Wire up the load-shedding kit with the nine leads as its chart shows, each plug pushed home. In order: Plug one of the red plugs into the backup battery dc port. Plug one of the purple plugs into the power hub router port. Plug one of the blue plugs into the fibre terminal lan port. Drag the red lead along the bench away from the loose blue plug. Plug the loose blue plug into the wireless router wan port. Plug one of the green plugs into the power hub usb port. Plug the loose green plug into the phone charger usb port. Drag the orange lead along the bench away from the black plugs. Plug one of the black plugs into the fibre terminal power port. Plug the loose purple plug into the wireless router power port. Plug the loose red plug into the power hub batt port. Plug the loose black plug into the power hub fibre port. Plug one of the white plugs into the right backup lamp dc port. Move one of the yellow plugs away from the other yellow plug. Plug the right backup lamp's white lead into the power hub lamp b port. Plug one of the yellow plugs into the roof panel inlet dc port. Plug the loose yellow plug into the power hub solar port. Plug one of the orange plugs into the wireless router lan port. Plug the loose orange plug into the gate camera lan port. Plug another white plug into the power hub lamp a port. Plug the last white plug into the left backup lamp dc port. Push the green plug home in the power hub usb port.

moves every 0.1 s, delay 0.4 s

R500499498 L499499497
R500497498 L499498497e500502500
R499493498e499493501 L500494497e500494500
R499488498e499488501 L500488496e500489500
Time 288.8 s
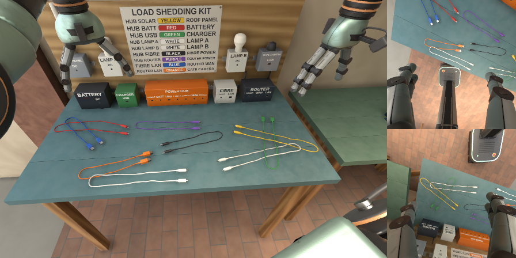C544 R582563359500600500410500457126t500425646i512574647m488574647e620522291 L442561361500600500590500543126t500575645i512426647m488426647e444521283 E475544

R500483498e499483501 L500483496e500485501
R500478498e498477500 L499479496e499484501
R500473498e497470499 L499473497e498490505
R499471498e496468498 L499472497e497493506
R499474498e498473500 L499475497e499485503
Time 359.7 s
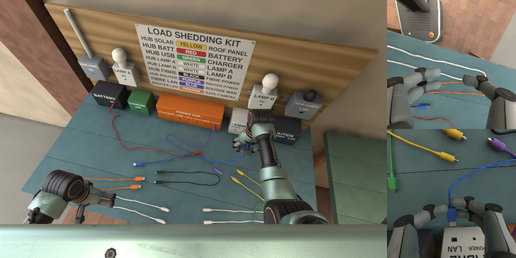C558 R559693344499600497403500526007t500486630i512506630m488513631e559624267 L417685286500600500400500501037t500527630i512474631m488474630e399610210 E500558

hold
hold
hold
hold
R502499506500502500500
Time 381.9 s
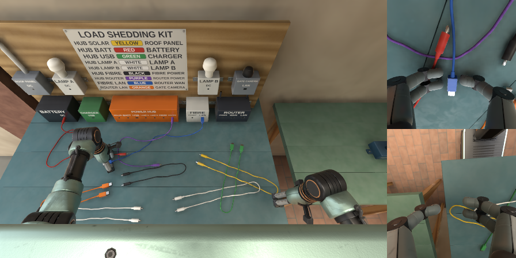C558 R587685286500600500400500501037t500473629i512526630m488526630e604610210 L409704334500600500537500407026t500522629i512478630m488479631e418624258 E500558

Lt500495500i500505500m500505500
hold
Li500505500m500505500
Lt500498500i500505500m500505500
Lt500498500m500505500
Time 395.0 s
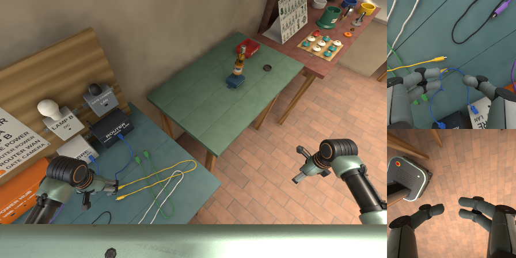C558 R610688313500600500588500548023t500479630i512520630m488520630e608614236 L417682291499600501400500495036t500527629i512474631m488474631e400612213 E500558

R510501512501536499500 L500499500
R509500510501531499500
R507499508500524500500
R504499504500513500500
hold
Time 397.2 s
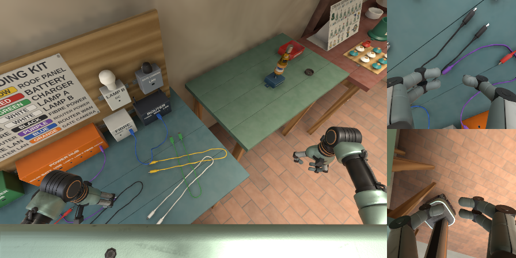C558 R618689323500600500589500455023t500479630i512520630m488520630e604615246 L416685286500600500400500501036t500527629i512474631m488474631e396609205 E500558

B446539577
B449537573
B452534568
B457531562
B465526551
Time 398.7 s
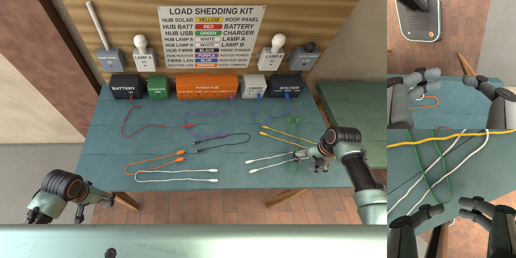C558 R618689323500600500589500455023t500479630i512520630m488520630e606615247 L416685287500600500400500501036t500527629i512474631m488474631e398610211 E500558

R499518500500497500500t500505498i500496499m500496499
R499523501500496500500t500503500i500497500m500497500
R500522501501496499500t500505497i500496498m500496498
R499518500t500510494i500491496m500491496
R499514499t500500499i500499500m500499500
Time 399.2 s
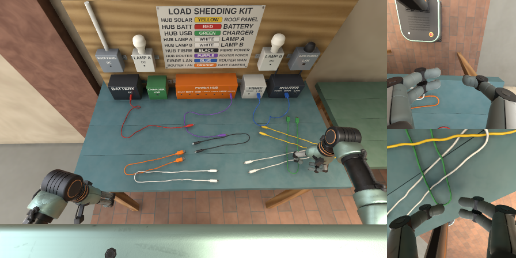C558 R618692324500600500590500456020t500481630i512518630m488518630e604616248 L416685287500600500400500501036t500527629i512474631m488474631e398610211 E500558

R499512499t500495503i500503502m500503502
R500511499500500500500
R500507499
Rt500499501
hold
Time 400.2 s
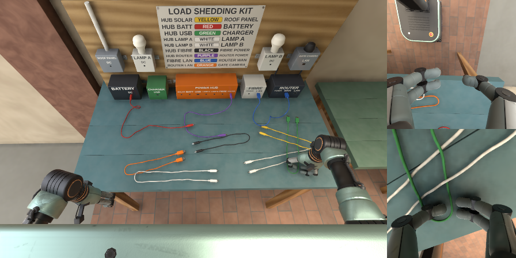C558 R618704324500600500592500460015t500483629i512515630m488515630e599619251 L416685287500600500400500501036t500527629i512474631m488474631e398610211 E500558

Rt500503500i500495500m500495500
Rt500503500i500495500m500495500
Rt500503500i500495500m500495500
Rt500504500i500495500m500495500
Rt500504500i500495500m500495500
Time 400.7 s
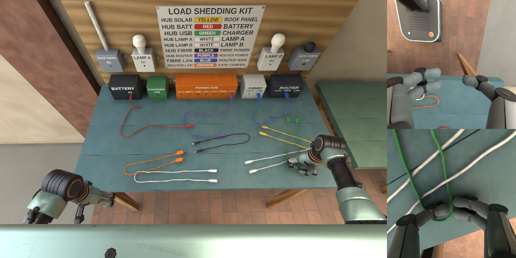C558 R617704324500600500592500460004t500489629i512510630m488510630e599619251 L416685287500600500400500501036t500527629i512474631m488474631e398610211 E500558

Rt500504500i500495500m500495500
Rt500504497i500497498m500497498
Rt500512491i500490493m500490493
Rt500518485i500485489m500485489
Rt500520484i500483488m500483488
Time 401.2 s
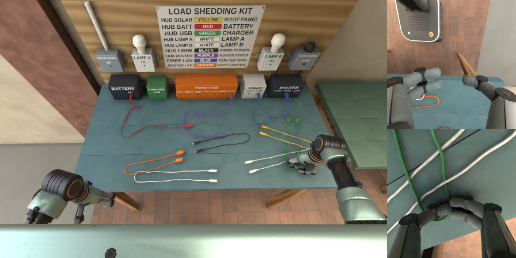C558 R618704324500600500592500460000t500492630i512505631m488505631e599619252 L416685287500600500400500501036t500527629i512474631m488474631e398610211 E500558

R500499499i500484489m500484489
R501494501500501500500
R503488503500502500500
R503484504500503500500
R503483505500503500500
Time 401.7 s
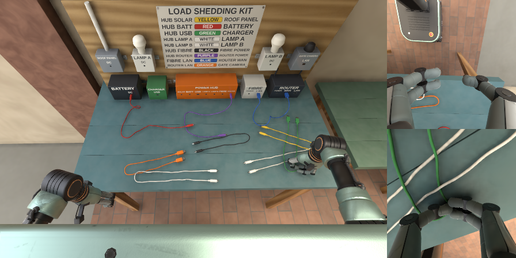C558 R617704324500600500592500460000t500493629i512502630m488503630e599619251 L416685287500600500400500501036t500527629i512474631m488474631e398610211 E500558

R504480508500503500500
R506476514
R509472521500501500500
R512468526
R513467529
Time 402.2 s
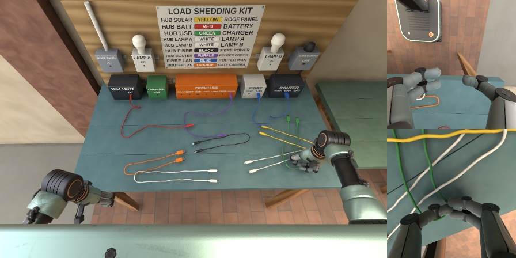C558 R619698326500600500590500457000t500494629i512502630m488503630e602617252 L416685287500600500400500501036t500527629i512474631m488474631e398610211 E500558

R513467529
R513466529
R513465528501500500500
R511463525504500498500i500485489
R510459522507500497500
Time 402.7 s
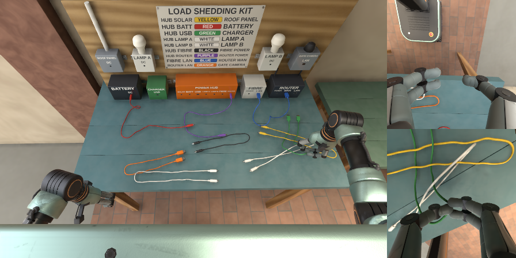C558 R624683339500600500589500455000t500494629i512502630m488503630e604612264 L416685287500600500400500501036t500527629i512474631m488474631e398610211 E500558

R508456515509500496500
R505453510509500496500
R503451505510500496500
R501450501510500496500
R500448498510500496500
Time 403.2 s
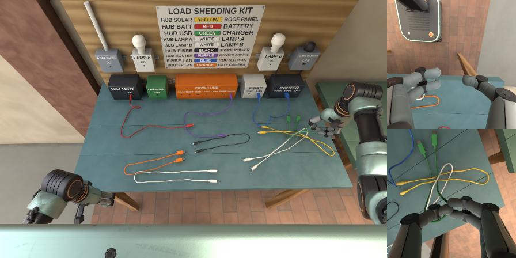C558 R631663353503600507589500455000t500494629i512502630m488503630e608605271 L416685287500600500400500501036t500527629i512474631m488474631e398610210 E500558

R499450498510500497500
R499449498510500497500
R499448498510500496500
R499449498509499496500
R499448498508499497500
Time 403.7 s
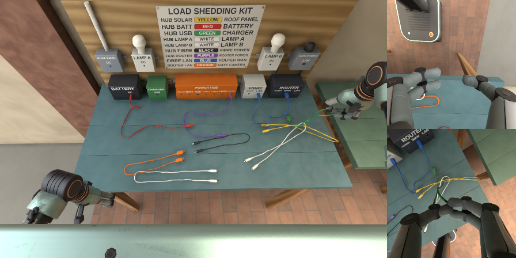C558 R632637355511596524589501455000t500494629i512502630m488503630e619599263 L416685287500600500400500501036t500527629i512474631m488474631e398610211 E500558

R499448498505500499500
R499448499
R499458499
R499467500
R499482499
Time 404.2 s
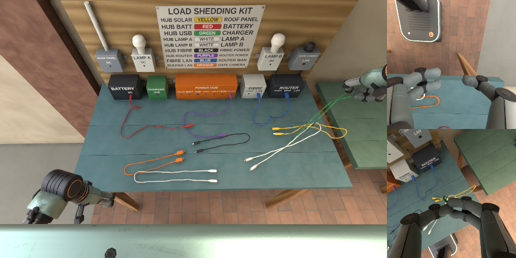C558 R632610355517590539590502456000t500494629i512502630m488503630e630585259 L416685287500600500400500501036t500527629i512474631m488474631e398610211 E500558

hold
hold
hold
hold
hold
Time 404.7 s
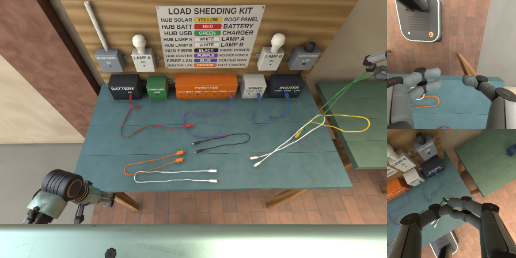C558 R631594355517590540590503456000t500494629i512502630m488503630e629582264 L416685287500600500400500501036t500527629i512474631m488474631e398610210 E500558

hold
hold
R499498499
hold
R499498499
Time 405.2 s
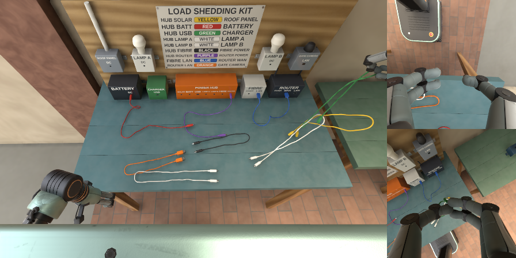C558 R632594355517590540590503456000t500494629i512502630m488503630e629582264 L416685287500600500400500501036t500527629i512474631m488474631e398610211 E500558

hold
hold
R500511499t500518485
R500526499t500510490i500494493m500493493
R500541498t500493498i500511499m500509499
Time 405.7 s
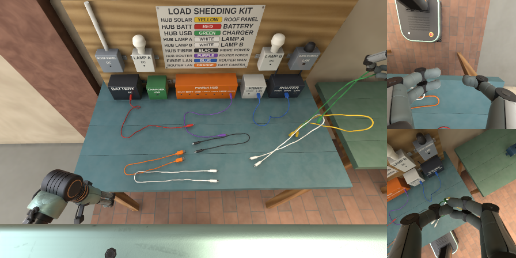C558 R631594355517590540590503456000t500494629i512502630m488503630e629582265 L416685287500600500400500501036t500527629i512474631m488474631e398610211 E500558

R499549498t500481500i500519500m500519500
R499552499497500502500t500478503i500522502m500522502
R500553500493500503500t500485502i500521501m500521501
R500553501490500504500i500515500m500515500
R499554501489500504500i500510499
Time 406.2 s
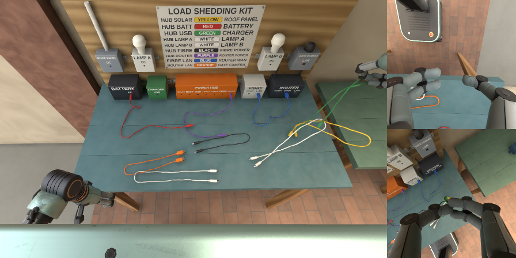C558 R632607355517590540590503456000t500491627i512507629m488507628e629586259 L416685287500600500400500501036t500527629i512474631m488474631e398610211 E500558

R499554500489500504500
R500553499489500504500i500501499m500501500
R501553499489501504500i500499500m500498500
R500553500489501504500t500501500i500497500m500497500
R500553501489500504500i500496500m500496500
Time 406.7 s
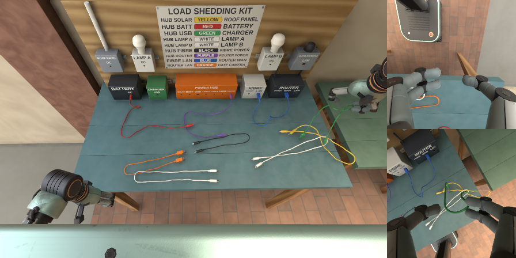C558 R632636356511596526590502456043t500472630i512533630m488533630e617600265 L416685287500600500400500501036t500527629i512474631m488474631e398610211 E500558

R499551501490500504500i500496501m500495501
R499542500493500503500i500496501
R500530499496500501500i500496500m500496500
R501514498m500497500
R500503498t500502499i500497499m500496499
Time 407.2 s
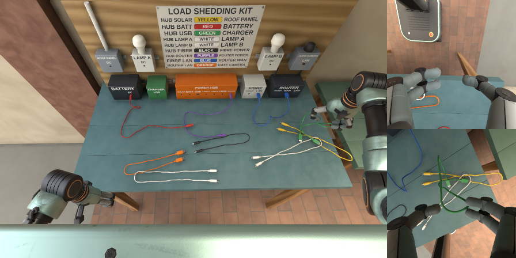C558 R632664356502600505589501455040t500473630i512530630m488530630e604604279 L416685287500600500400500501036t500527629i512474631m488474631e398610211 E500558

Rt500507497i500494498m500494498
Rt500508497i500493498m500493497
Rt500504499i500496500m500496499
hold
Rt500499501m500500501
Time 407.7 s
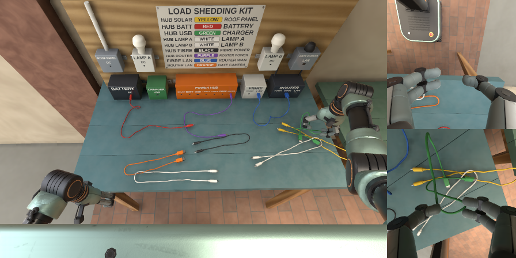C558 R632675356500600500589500455033t500474629i512525630m488524630e601602283 L416685287500600500400500501036t500527629i512474631m488474631e398610210 E500558

Rt500499501
Rm500500501
R500498498t500500501i500500501
R500490499501500500500
R499480499502500499500
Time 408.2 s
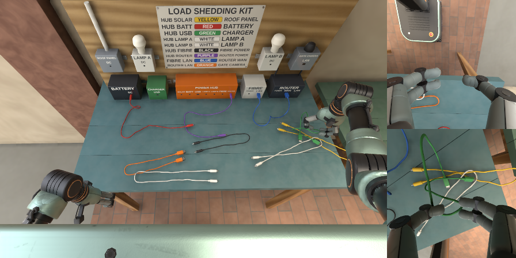C558 R632675356500600500589500455023t500479628i512520629m488520629e601602283 L416685287500600500400500501036t500527629i512474631m488474631e398610210 E500558

R499473499504500498500
R500471497505500498500
R500471497506500498500t500496501i500504501m500504501
R499470498506500498500t500494501i500507501m500508501
R499470499505500498500t500494500i500508500m500508500
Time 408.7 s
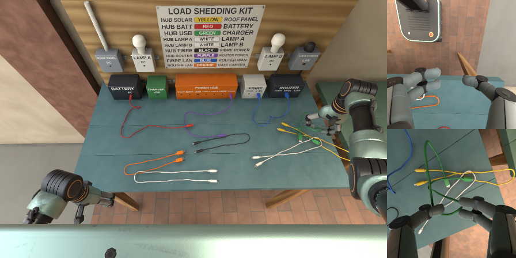C558 R632668356502600503589500455023t500479629i512520630m488520630e603604279 L416685287500600500400500501036t500527629i512474631m488474631e398610210 E500558

R500471499505500498500i500506500m500507500
R499475499505500499500
R499479498504500499500
R500487498
Ri500499499m500499500
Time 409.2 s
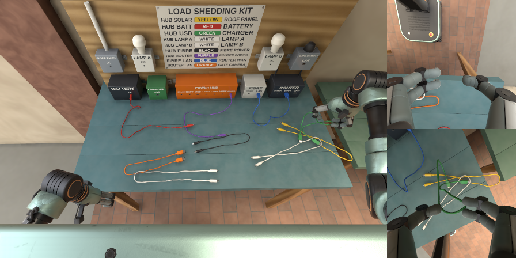C558 R632653356506599513589500455037t500473629i512528631m488528630e610604271 L416685287500600500400500501036t500527629i512474631m488474631e398610211 E500558

hold
Ri500498499m500498500
Ri500498500m500498500
Rm500498500
hold
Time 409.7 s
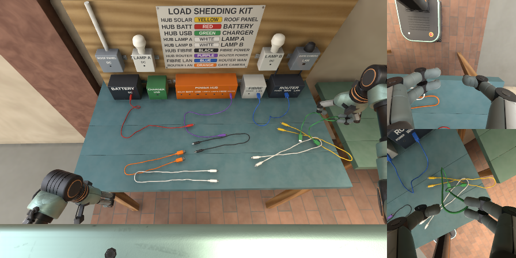C558 R632648356507598517589501455039t500473629i512528630m488529630e612603269 L416685287500600500400500501036t500527629i512474631m488474631e398610211 E500558

Ri500499500m500498500
Rt500502500i500497500m500497500
Rt500504500i500495500m500495500
Rt500504500m500495500
Rt500503500i500495500m500495500
Rt500503500i500495500m500495500
Ri500495500m500495500
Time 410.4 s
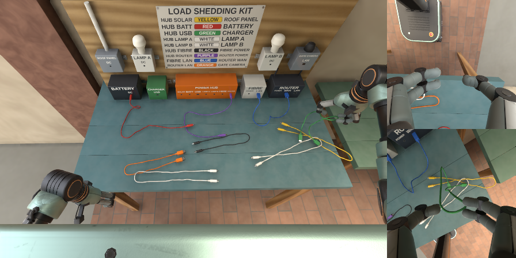C558 R632648356507598517589501455034t500473629i512525630m488525630e612603269 L416685287500600500400500501036t500527629i512474631m488474631e398610211 E500558

Rt500503500i500495500m500495500
Rt500504500i500495500m500495500
Rt500504500i500495500m500495500
Rt500504500i500495500m500495500
Rt500504500i500495500m500495500
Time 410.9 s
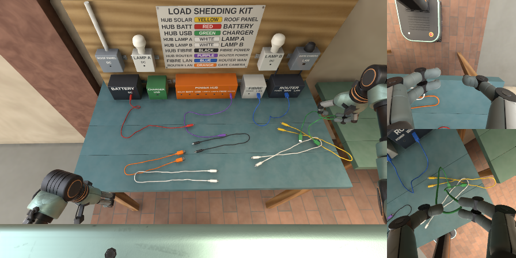C558 R632648356507598517589501455022t500478629i512518630m488517630e612603269 L416685287500600500400500501036t500527629i512474631m488474631e398610211 E500558

Rt500504500i500495500m500495500
Rt500504500i500495500m500495500
Rt500505500i500495500m500495500
Rt500505500i500495500m500495500
Rt500505500i500495500m500495500
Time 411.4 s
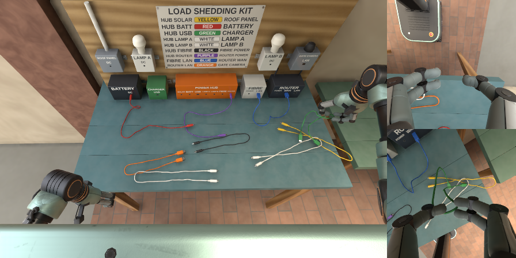C558 R632648356507598517589501455009t500484630i512511631m488510630e612603269 L416685287500600500400500501036t500527629i512474631m488474631e398610211 E500558

R499497499501500500500t500505500i500495500m500495501
R499487499503500499500t500505499m500497500
R500475498505500498500t500505499i500497499
R500465497507500497500t500501499i500499499
R500458497508500497500t500508494i500493496m500492495
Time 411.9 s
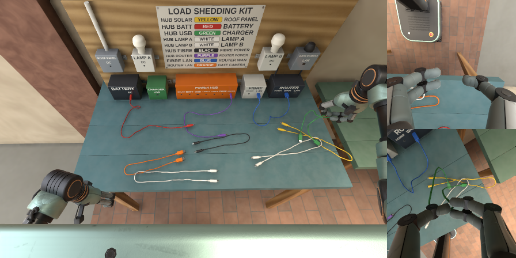C558 R632648356507598517589501455000t500491630i512504631m488503631e612603268 L416685287500600500400500501036t500527629i512474631m488474631e398610211 E500558

R499456498509500497500t500515488i500487491m500486490
R499455498509499497500t500520482i500483487m500482486
R499456498508499496500t500520483
R499456498508500497500m500482487
R499456499506500498500
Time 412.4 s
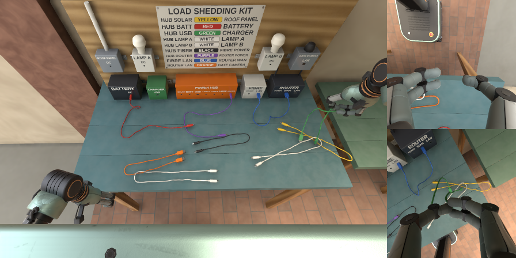C558 R632632355512595528589502455000t500492631i512501631m488502632e621597262 L416685287500600500400500501036t500527629i512474631m488474631e398610211 E500558

R499456499503500499500
R499462499
R499470499
R500482499t500520483
hold
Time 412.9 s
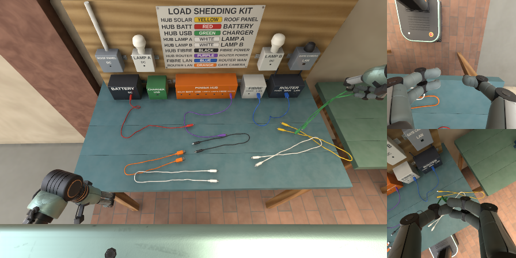C558 R631609356517590540590503456000t500493630i512501631m488502631e629585259 L416685287500600500400500501036t500527629i512474631m488474631e398610211 E500558

R500498498
hold
hold
R499499499
hold
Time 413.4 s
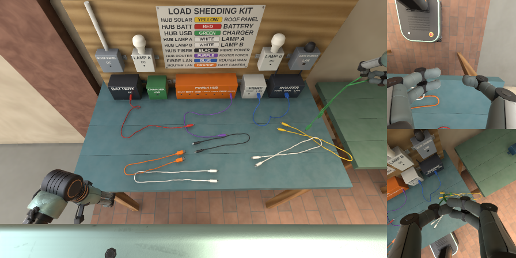C558 R632599355517590540590503456000t500493630i512501631m488502632e630583262 L416685287500600500400500501036t500527629i512474631m488474631e398610211 E500558

hold
hold
hold
hold
hold
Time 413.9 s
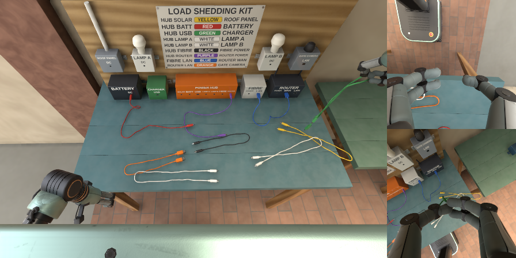C558 R631599355517590540590503456000t500493630i512501631m488502632e629583262 L416685287500600500400500501036t500527629i512474631m488474631e398610211 E500558

hold
hold
hold
hold
B500500501
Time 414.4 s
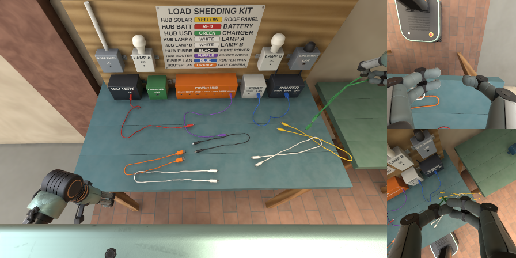C558 R631599355517590540590503456000t500493630i512501631m488502632e629583262 L416685287500600500400500501036t500527629i512474631m488474631e398610211 E500558

B501503507
B502509518
B502515530
B502519541
B503524551
